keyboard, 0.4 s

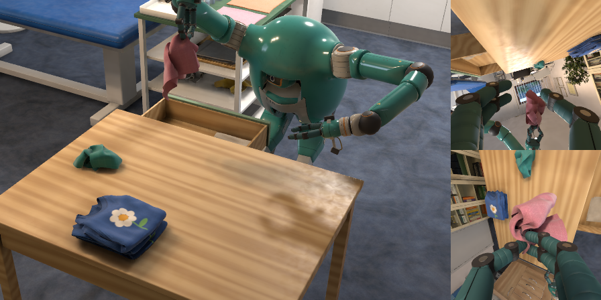R -109 784 1840, -7 86 -50, 36 49 80, 0, tips 0 -6 143, 12 7 145, -12 6 145. L 249 1057 1710, -92 33 20, -31 -34 -89, 44, tips 0 31 145, 12 -30 147, -12 -30 147. Base. Camera 1978, 1 55 84, 100 -2 0

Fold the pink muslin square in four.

R> d60 r27 s20 k5 l1 L> a23 f4 w3 i12 e1 j7 z2 index 0 -1 0 middle 0 -1 0
